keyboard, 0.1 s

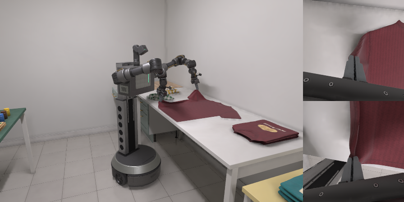R 87 526 1914, -10 96 27, 55 28 -78, 2. L 507 467 2175, 32 94 11, 21 4 -98, 2. Base. Camera 1440, 0 27 96, 100 1 0

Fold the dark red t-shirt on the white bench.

R> k1 x1 L> d1 r3 s3 x1
